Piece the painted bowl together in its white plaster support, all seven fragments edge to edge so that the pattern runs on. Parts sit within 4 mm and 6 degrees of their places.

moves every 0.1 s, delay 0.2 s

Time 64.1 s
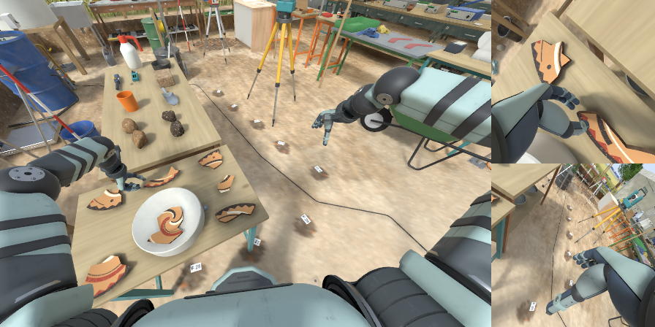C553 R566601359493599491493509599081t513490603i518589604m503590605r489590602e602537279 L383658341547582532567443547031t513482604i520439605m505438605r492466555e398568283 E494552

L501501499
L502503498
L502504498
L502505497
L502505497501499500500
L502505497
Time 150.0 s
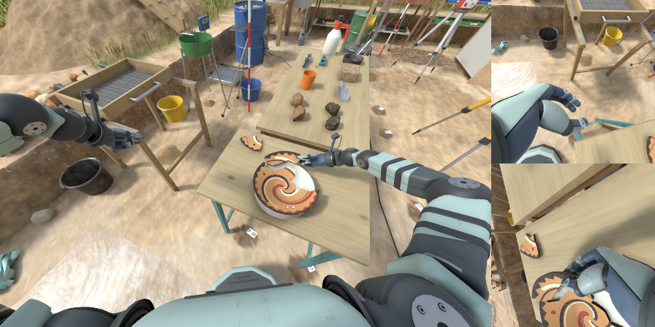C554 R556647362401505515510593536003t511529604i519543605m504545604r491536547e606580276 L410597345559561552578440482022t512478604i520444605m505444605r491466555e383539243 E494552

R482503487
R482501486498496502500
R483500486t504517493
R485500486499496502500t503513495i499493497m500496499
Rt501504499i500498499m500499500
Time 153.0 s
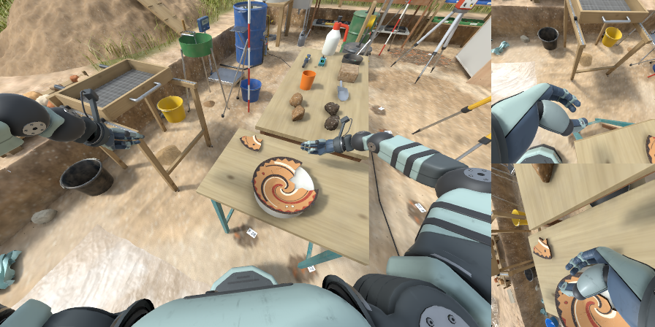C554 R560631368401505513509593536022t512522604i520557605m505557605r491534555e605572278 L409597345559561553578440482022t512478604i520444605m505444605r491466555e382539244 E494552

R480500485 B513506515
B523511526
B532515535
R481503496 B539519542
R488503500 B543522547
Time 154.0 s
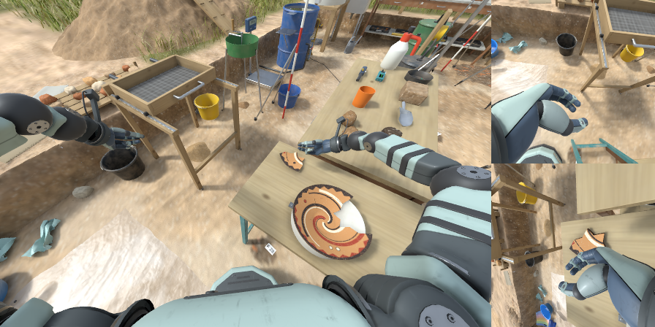C554 R559631369401505512509593536022t512522604i520557605m505557605r491534555e603572283 L409598346560561552578440482022t512478604i520444605m505444605r491466555e382539245 E494552

R497502496 B526515529
R506502505500502499500 B518510522
R513503509500504499500 B509504513
hold
R510503504 L509499502
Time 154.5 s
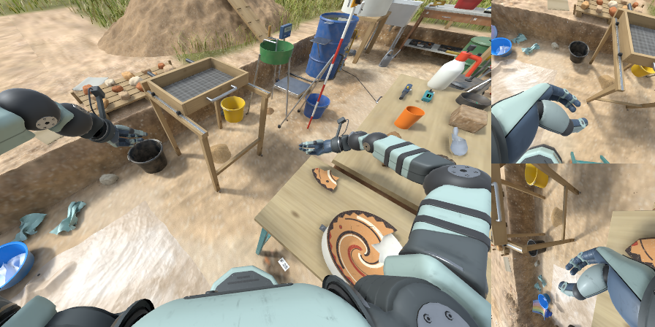C553 R563630373401505512509593536022t512522604i520557605m505557605r491534555e608575290 L413597351560560553577439482022t512478604i520444605m505444605r491466555e392537257 E494552

hold
R499499501
hold
hold
hold
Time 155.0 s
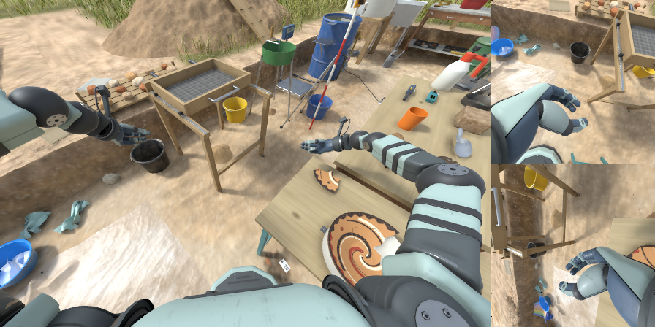C553 R563631376401504513509593536022t512522604i520557605m505557605r491534555e604576291 L413597353559561553578440482022t512478604i520444605m505444605r491466555e390537259 E494552

hold
hold
R500499498500499499500t500498500i500501500m500501500
R501501496499493493500t500495500i500505500m500505500
R503504492498486486500
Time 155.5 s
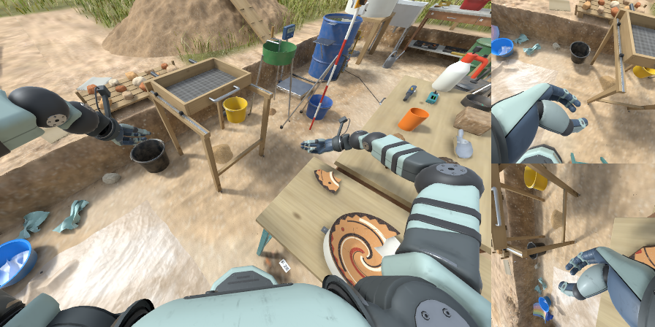C553 R564631376401505513509593536022t512522604i520557605m505557605r491534555e604576291 L413597353559561553578440482022t512478604i520444605m505444605r491466555e391537258 E494552

R504505485499478481500
R505505479500472478500m500501500
R506505475502469478500
R506505474505467479500
R506507476507467481500
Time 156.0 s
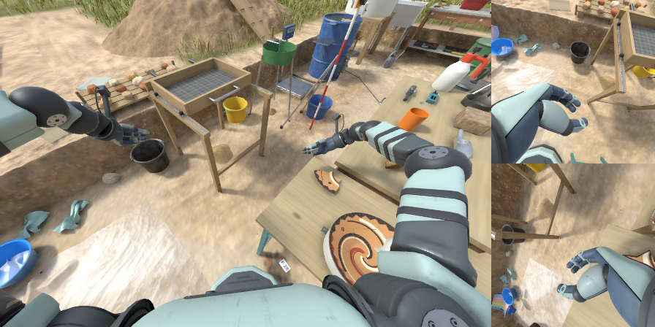C553 R567635367409534478523588541032t512517604i520561605m505562605r491534555e593565299 L413598353559561553578440482022t512478604i520444605m505444605r491466555e391537258 E494552

R505507479508467483500
R505508483508466486500
R506508487509465487500
R507509491510464489500
R507509495511464491500
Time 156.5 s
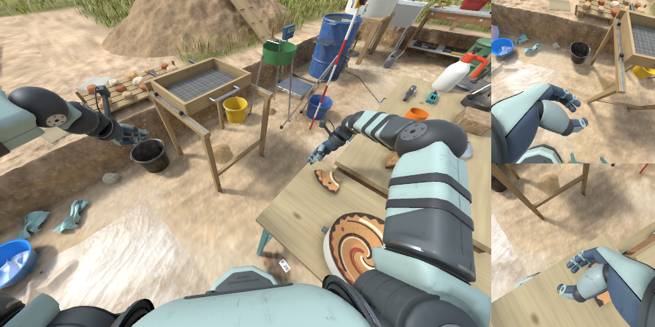C553 R571640357445561443518575563032t512517604i520561605m505562605r491534555e585556302 L413597353559561553578440482022t512478604i520444605m505444605r491466555e391537258 E494552

R507510500510463493500
R508511505510463494500
R509513509509463495500
R510514512509462495500
R509515514508462496500
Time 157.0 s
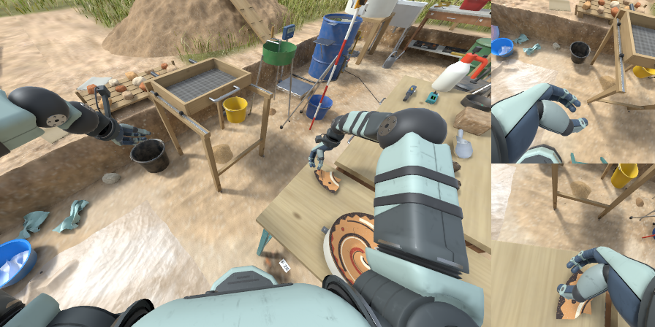C553 R577647356504579439475560576032t512517604i520561605m505562605r491534555e574554306 L413598353559561553578440482022t512478604i520444605m505444605r491466555e391537258 E494552

R508515513506464496500
R506516509504470496500
R503515505502476496500
R501509501501486497500
hold
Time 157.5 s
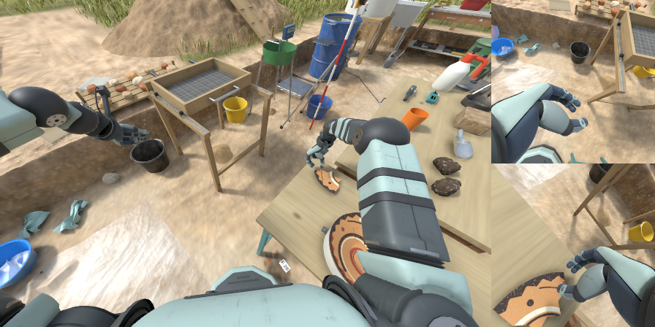C553 R583655363542583463436556553032t512517604i520561605m505562605r491534555e568563310 L413598353559561553578440482022t512478604i520444605m505444605r491466555e391537258 E494552

hold
hold
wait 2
R501499499
R502498499
hold
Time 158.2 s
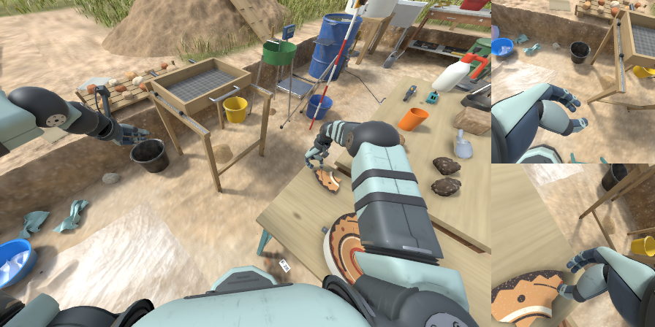C553 R583657364547582467433557548032t512517604i520561605m505562605r491534555e568564310 L413598353559561553578440482022t512478604i520444605m505444605r491466555e391537258 E494552

hold
hold
R500500498
R500502497
R500504496500501500500
R500505495
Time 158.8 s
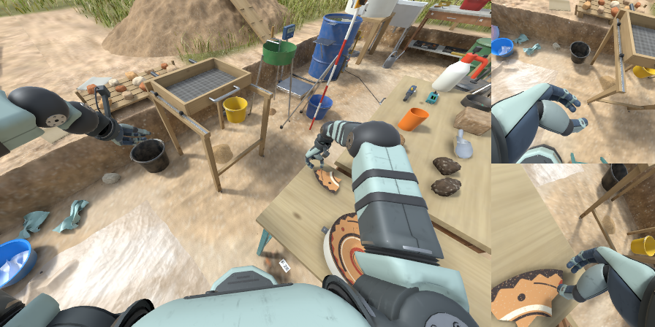C553 R583657364546582467433557548032t512517604i520561605m505562605r491534555e568564310 L413598353559561553578440482022t512478604i520444605m505444605r491466555e391537258 E494552

R500505495500501500500
R500504496
R500504496
R500504496500501500500
R500505497
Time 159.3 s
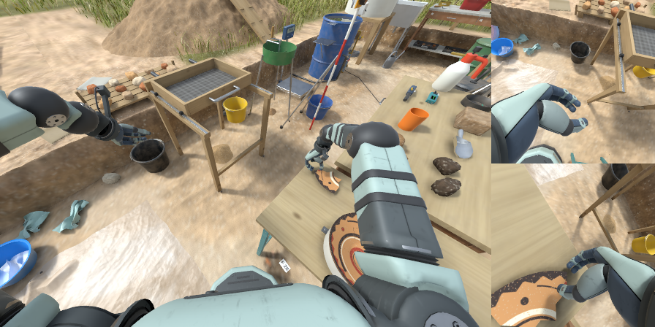C553 R583660362546582466434557549032t512517604i520561605m505562605r491534555e568564310 L413598353559561553578440482022t512478604i520444605m505444605r491466555e391537258 E494552

R500505498
R500505498
R500505499
R500505499
R500505498
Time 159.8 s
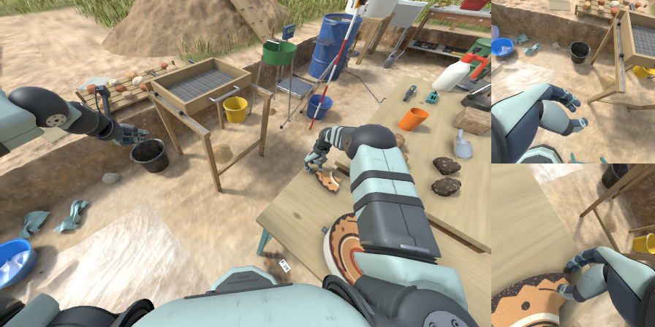C553 R583663362546582465435557549032t512517604i520561605m505562605r491534555e568566310 L413598353559561553578440482022t512478604i520444605m505444605r491466555e391537258 E494552

R500505498
R501505499
R501499498
R501498498i500503501
Ri500502501m500502501
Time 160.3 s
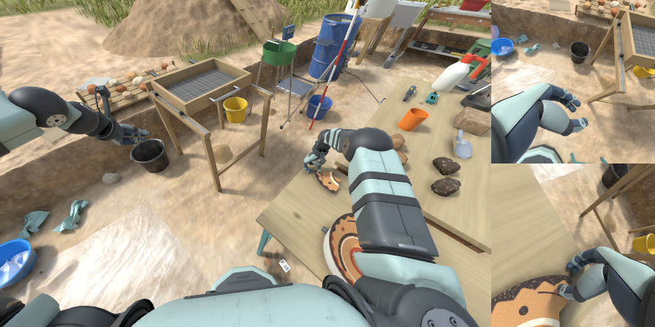C553 R583664362546582466435557550030t512517604i520560605m505560605r491534555e568568311 L413598353559561553578440482022t512478604i520444605m505444605r491466555e391537259 E494552

hold
hold
hold
R507500494
R512500490
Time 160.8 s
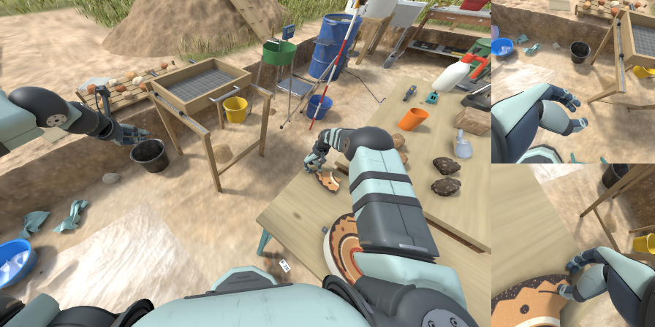C553 R583664362546582465435557549031t512517604i520561606m505562605r491534555e568568311 L413598353559561553578440482022t512478604i520444605m505444605r491466555e391537258 E494552

R513499489
R511498491t501501501i500498500m500498500
R506499494t501504501i500494500m500494500
R502499497i500498500
Rt500506500m500494500
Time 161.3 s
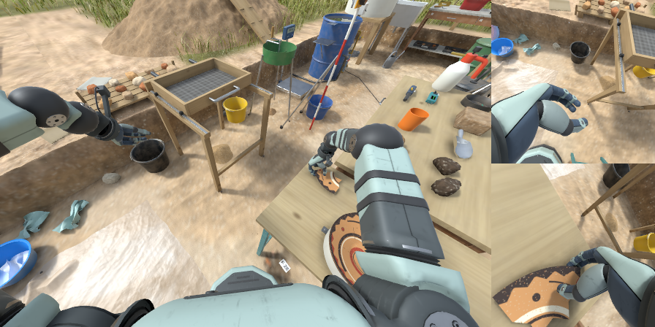C553 R588664358546582465435557549029t513518605i520560606m505560606r491534555e570565310 L413598353559561553578440482022t512478604i520444605m505444605r491466555e391537258 E494552

Rt500506500m500494500
R500499499t500506500m500499500
Rt500506499
Rt500506499m500501499
Rt500505500
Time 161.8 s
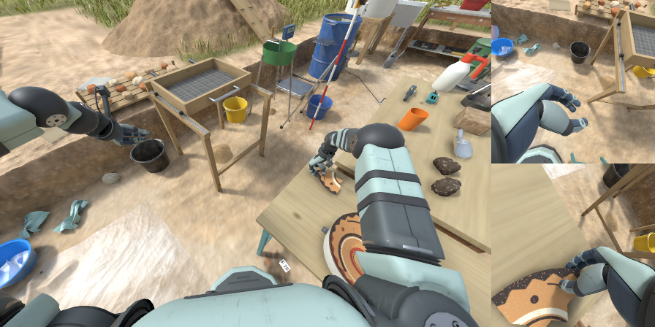C553 R588664358546582465435557549018t513527605i520559606m505555606r491534555e570565310 L413598353559561553578440482022t512478604i520444605m505444605r491466555e391537258 E494552

hold
Rt500503500
Rt500505500
hold
Rt500502500i500498500
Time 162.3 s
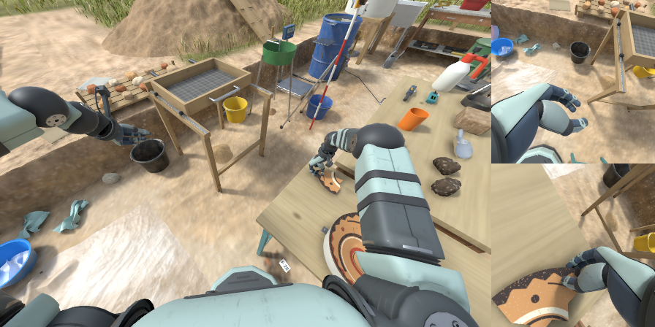C553 R588664358546582465435557549012t513533605i520559606m505556605r491534555e570565310 L413598353559561553578440482022t512478604i520444605m505444605r491466555e391537258 E494552

Rt500506498i499495499m500495499
Rt501512494i499492498m499492497r500500497
R501498499499500499500t502516492i499490497m499490496
R503495497495500493500
R504491495491500487500t501514494m500490497r500500498
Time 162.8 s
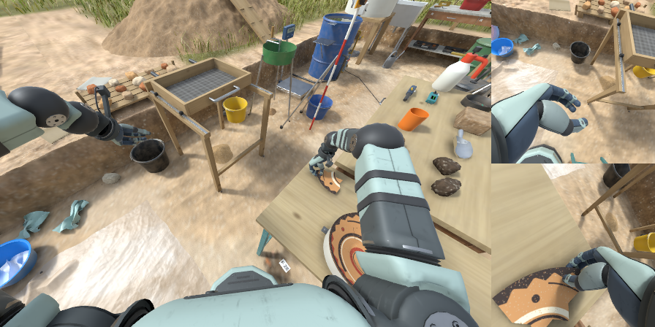C553 R588664358546582465435558549007t513536604i520557605m505555605r491534554e570565310 L413598353559561553578440482022t512478604i520444605m505444605r491466555e391537258 E494552

R504486494489500485500t500507498i499494499m500493498r500500498
R504480494488500485500r500500498
R500468494491500488500t500508497m500495498r500500498
R496457493494500491500t500510496m500495498r500501498
R494451492495500494500t500513495i500495499m500494498r500501498
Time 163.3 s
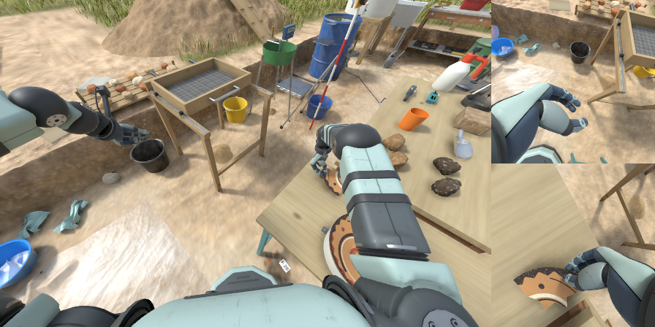C553 R591654355564560452452580536004t513537604i519554605m505552605r492534550e559564311 L413598353559561553578440482022t512478604i520444605m505444605r491466555e391537258 E494552

R494451492496500495500t501515493m500493497r500501498
R493451493t501516493i500494498
R494455493i499494498m500492497r500501499
R497472495
R500490497
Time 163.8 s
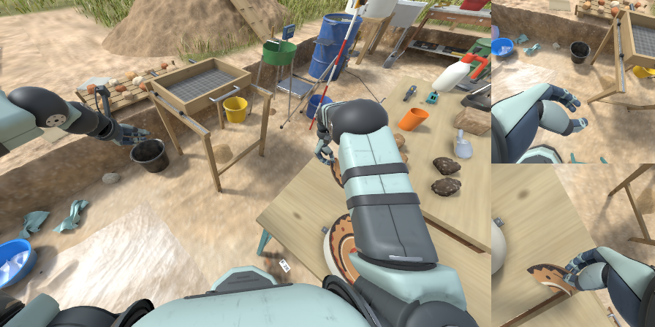C553 R588628352568553449458585532003t513537604i520553605m505552605r491536547e551547307 L413598353559561553578440482022t512478604i520444605m505444605r491466555e391537258 E494552

hold
hold
hold
hold
B499500497
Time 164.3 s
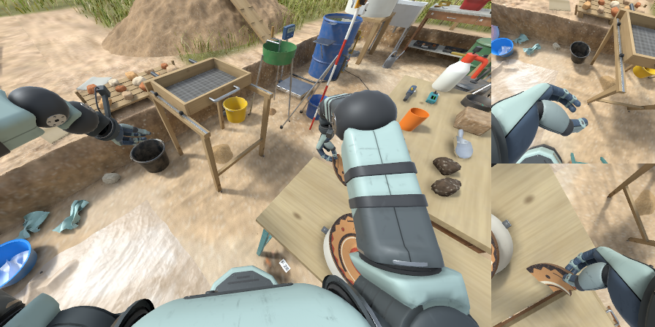C553 R587626351568553449458585532003t513537604i519553605m506552605r491536547e550545306 L413598353559561553578440482022t512478604i520444605m505444605r491466555e391537258 E494552

B495500487
B489500472
B484500457
B480500446
B475500437
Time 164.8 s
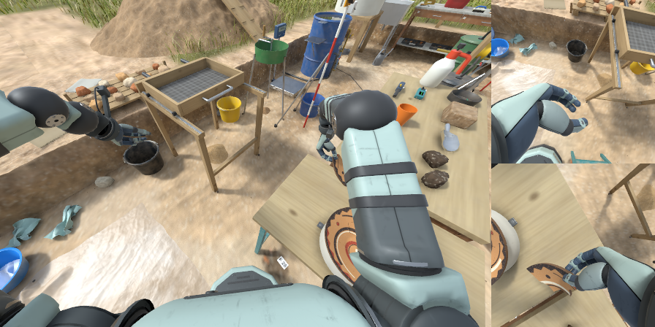C553 R588626351568553449458585532003t513537604i519553605m506552605r491536547e551545305 L413598352559561553578440482022t512478604i520444605m505444605r491466555e392537257 E494552

B472501430
B472501427
B472501428
B473500430
B475503434
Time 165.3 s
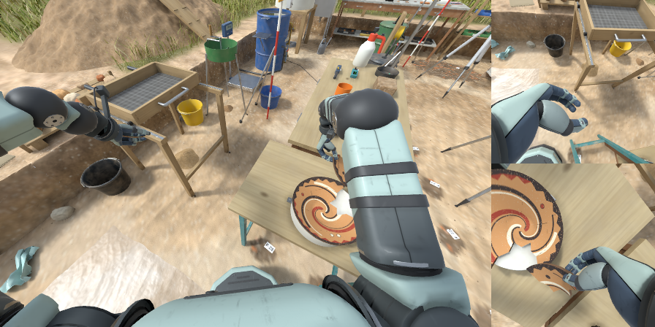C553 R588626350568553449458585532003t513537604i519553605m506552605r491536547e551544304 L414598351559561553578440482022t512478604i520444605m505444605r491466555e392537256 E494552

B480505441
B486504453
R506500492 B491501469
B496500485
L494502492
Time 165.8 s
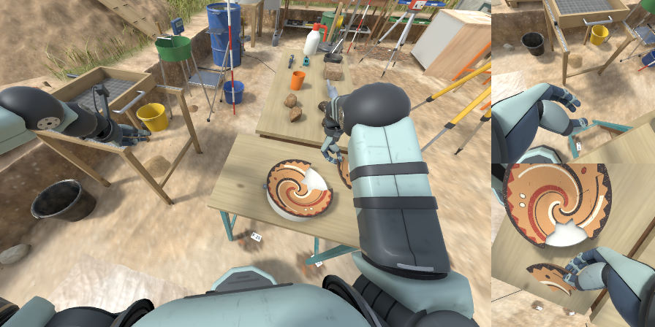C554 R591627344567553449457585532003t513537604i519553605m506552605r491536547e553540296 L417597346559562553579441482022t512478604i520444605m505444605r491466555e391536246 E494552

R494498487
hold
R506511474493502501500 L505497494
R508515470492503501500
R505516471492503501500 L506501495
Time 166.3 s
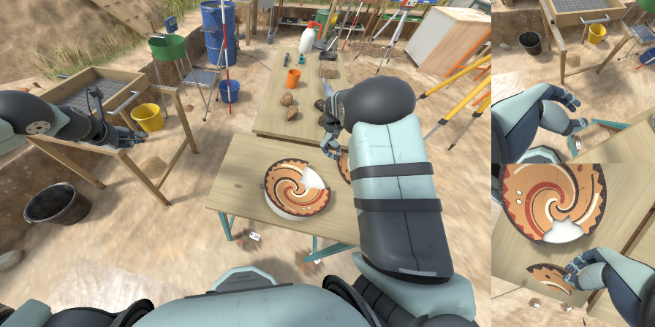C554 R591623346569554452458584535003t513537604i519553605m506552605r491536547e554538293 L416597344559560554578440482022t512478604i520444605m505444605r491466555e392537242 E494552

R501512475
R499509478494502500500
R500508479494502500500 L500501495
R502506483496501500500
R503505483495507501500 L503499496
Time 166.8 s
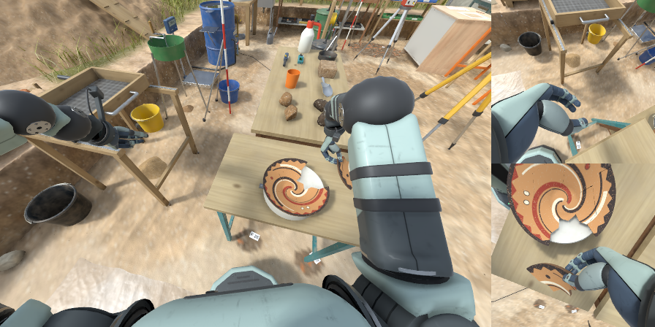C554 R590625343568553449458585532003t513537604i519553605m506552605r491536547e553538293 L416597344559561553578440481022t512478604i520444605m505444605r491466555e392537242 E494552

R503505480493516501500
R503507477489526501500
R503509474487531501500i500495499m499491496
R502511471486534502500
R501512469485535504500
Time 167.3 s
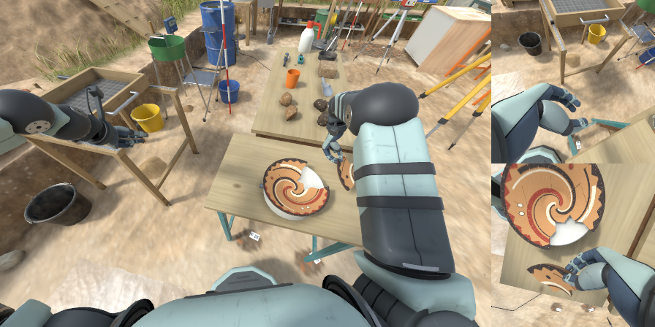C554 R590623342549550428469587539003t513537604i520553605m506552605r491536547e561543296 L416597344559561553578440481022t512478604i520444605m505444605r491466555e392536242 E494552

R500513467484535505500
R499514465484535506500
R496515464485534507500
R495516465486533507500
R494515468488533508500
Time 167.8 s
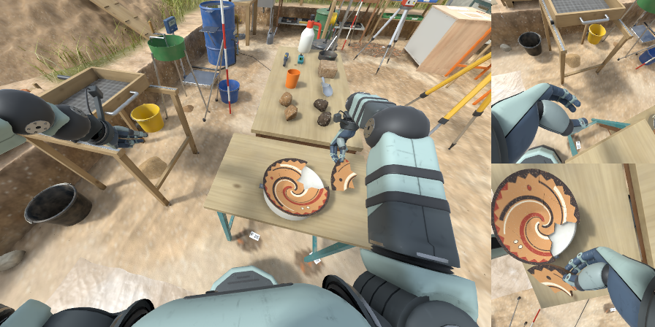C554 R590623341499544410487589544003t513537604i520554605m505552605r491536547e574553297 L416597344559561553578440482022t512478604i520444605m505444605r491466555e391537242 E494552

R494513471490533508500 L502501495
R495511474492533509500
R496510478495533508500
R499509482498534508500
R502508486500535507500
